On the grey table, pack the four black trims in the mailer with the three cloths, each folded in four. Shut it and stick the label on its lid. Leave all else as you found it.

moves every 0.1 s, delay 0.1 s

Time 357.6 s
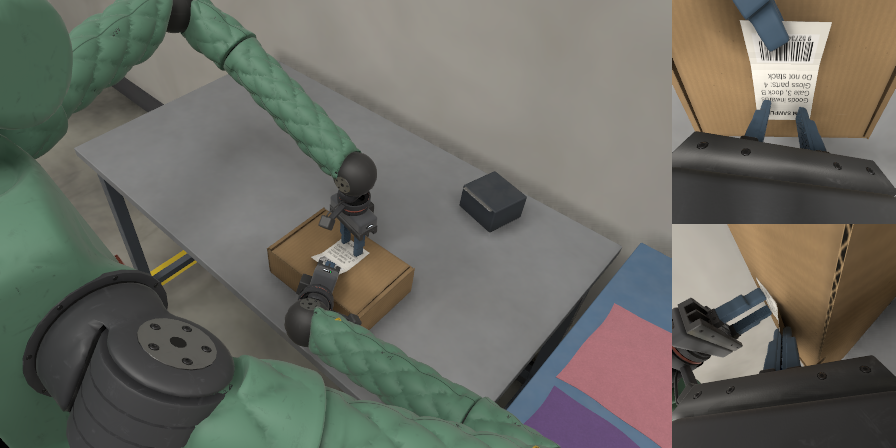C546 R499738450518535592471591471000e573690311 L511741465500600500444500583036e417625525

hold
L499499500
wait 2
L499500499
hold
L499501500
hold
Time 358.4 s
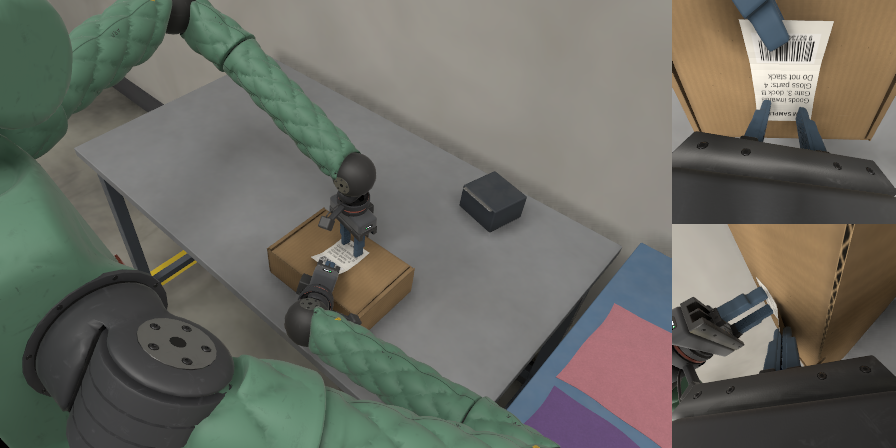C546 R498738450518535592472591470000e573690312 L511741465500600500444501583036e417625525

L499502500
hold
L499502500500500500500
hold
L499501500
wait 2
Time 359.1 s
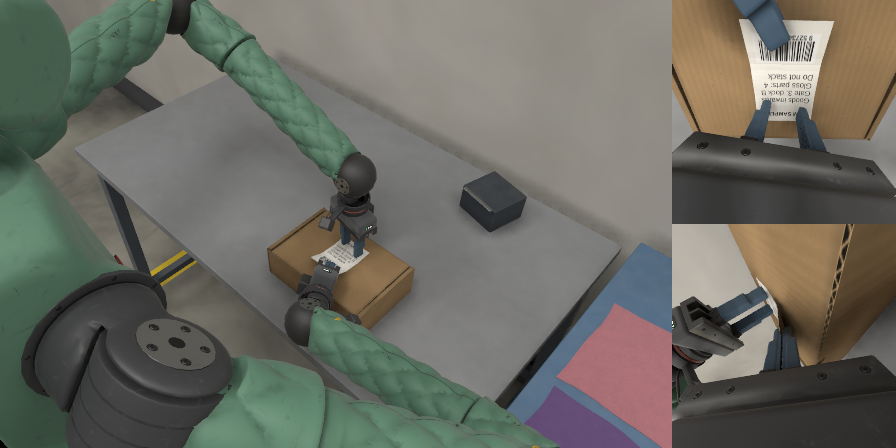C546 R498738450518535592472591470000e573690312 L511741465500600500444500583036e418625525

R499498500500500500510
R499499500500500500508
R499499500
hold
hold
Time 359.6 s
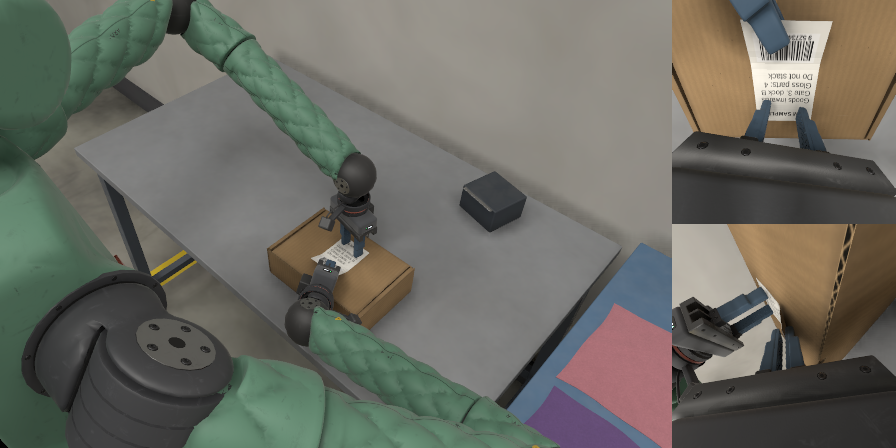C546 R499738450518536592472591470006e573690312 L511741465500600500444500583036e418625525

hold
hold
hold
R498498497 L499502500
R498497494
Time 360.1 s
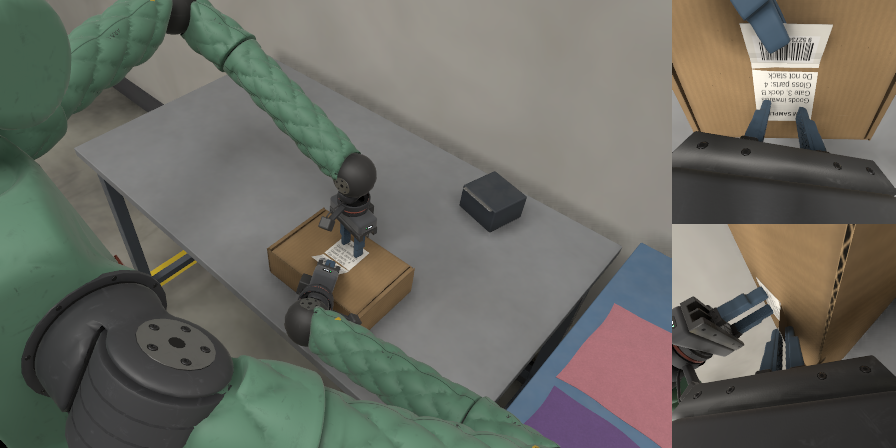C546 R498738449518535592472591470006e573690311 L511741465500600500444500583036e418625525

R497495492
R496494490 L499501500
R497494488
R497494487500500500503
R496494488 L499502500
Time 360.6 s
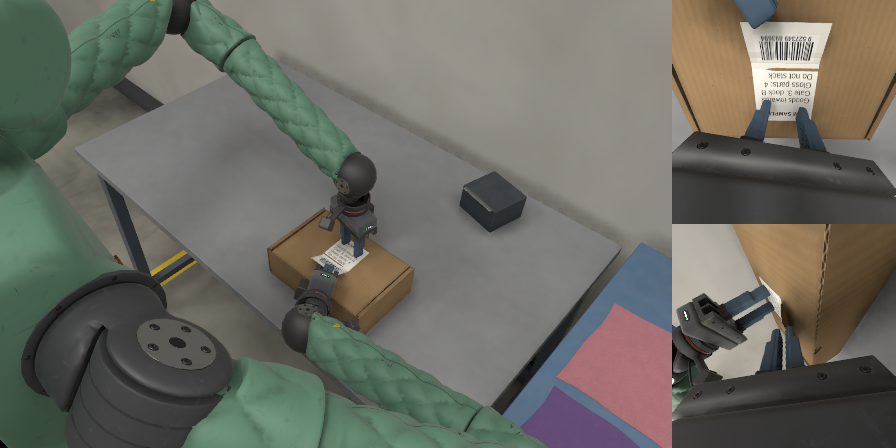C546 R497735444518535592472591470006e574690306 L511741465500600500444500583036e418625525

R496494489
R497495491 L498501500
R498496494
R498498497e502496501 L498502500
hold
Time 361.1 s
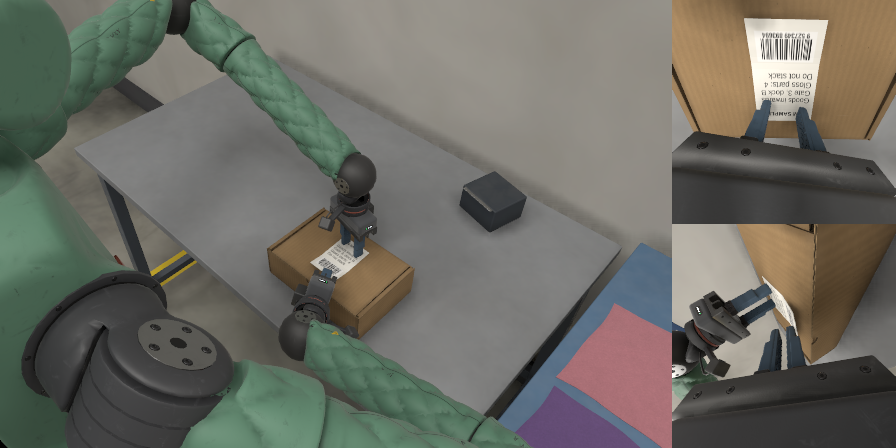C546 R497733440518536592471591470009e574689303 L511741465500600500444500583036e418625525

R498499500
hold
R499498499500500500506 L499501500
R501496494 L498499500
R504494487500500500519 L498495499
R508491480 L498491499
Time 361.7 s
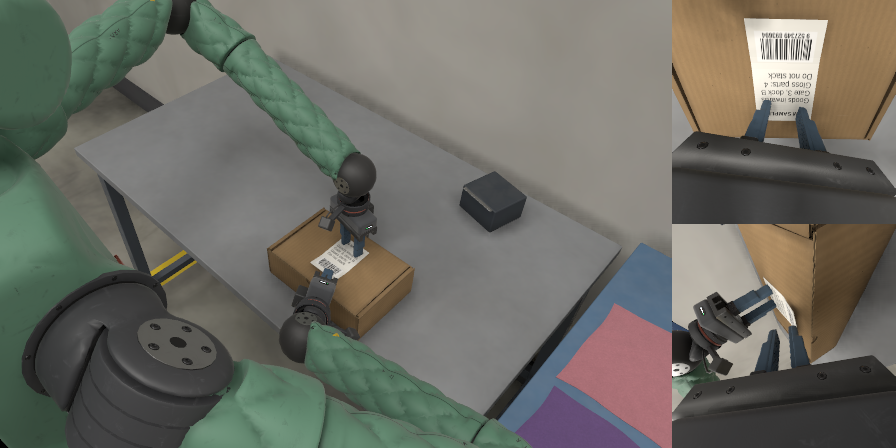C546 R497733438518536592471591470025e574688302 L511741465500600500444500583036e418625525

R512488474500500499513e505480471 L497489498
R516487473e506476468 L495492497
R518486477500500500513e504476468 L494496496
R520486478e502475467 L493498495
R520487478500500500512e501474466 L493498494
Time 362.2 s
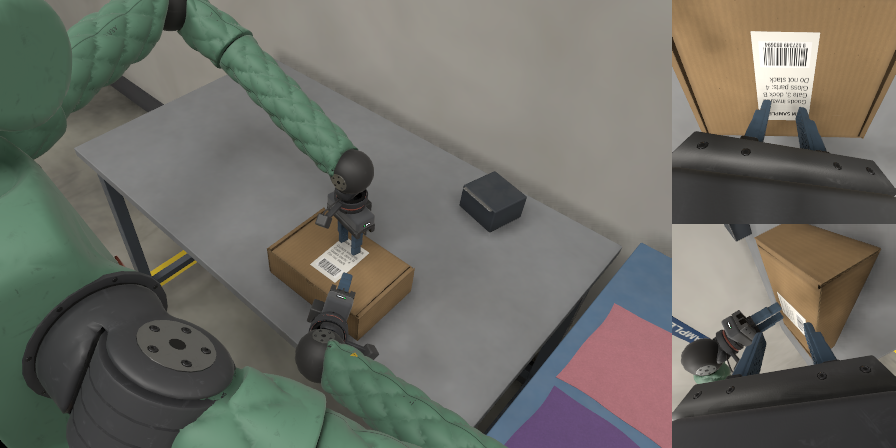C546 R507726423518536592472591470054e576675281 L509738463500600500444500583036e416624526

R521488478e499474465 L492499493
R520487478500500500514e497474467 L492499493
R520487478 L492500494
R520487479501500500513 L493501495
R520486480 L494503496
